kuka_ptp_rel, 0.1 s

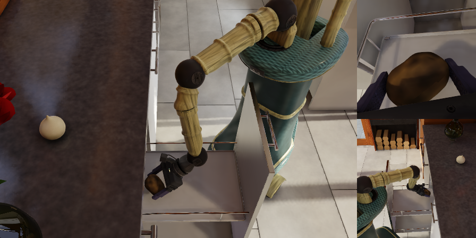R joints 14 99 23 82 30 -60 155, 639 -61 69, 64 -41 -65, -54 -84 0, 90. Torso joints 668. Camera 1060 467 1218, -48 -46 -75, -69 72 1

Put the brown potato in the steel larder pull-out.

PTP_REL {A1 -0.18, A2 1.33, A3 -0.05, A4 -1.76, A5 -0.29, A6 0.47, A7 -0.11}
GRIP(84.1)
